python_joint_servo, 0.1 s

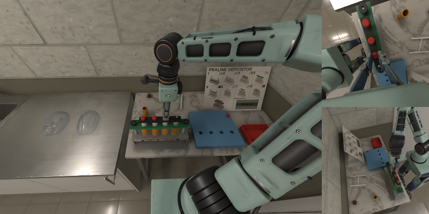R joints 68 40 113 124 -38 77 -29, 331 99 240, 0 1 -100, 100 0 0, 20. Torso joints 411. Base. Camera -1 132 647, 68 -2 -74, -3 -100 0
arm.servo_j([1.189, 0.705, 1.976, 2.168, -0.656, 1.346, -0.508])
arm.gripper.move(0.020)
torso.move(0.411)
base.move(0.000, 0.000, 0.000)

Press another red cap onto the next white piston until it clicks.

arm.servo_j([1.184, 0.707, 1.961, 2.182, -0.665, 1.328, -0.504])
arm.gripper.move(0.011)
